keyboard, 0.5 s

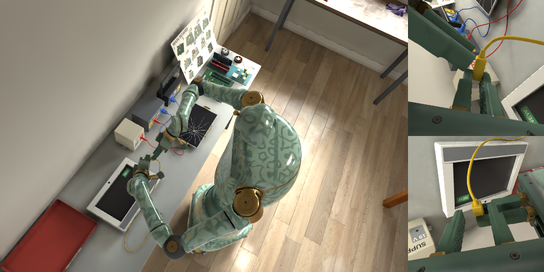R -32 1317 637, -47 79 -40, -11 -50 -86, 34. L -67 1333 622, 10 50 86, -6 86 -50, 12. Base. Camera 1525, 13 86 50, 99 -15 0

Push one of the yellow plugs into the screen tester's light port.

R> a5 f9 s5 x3 L> x11
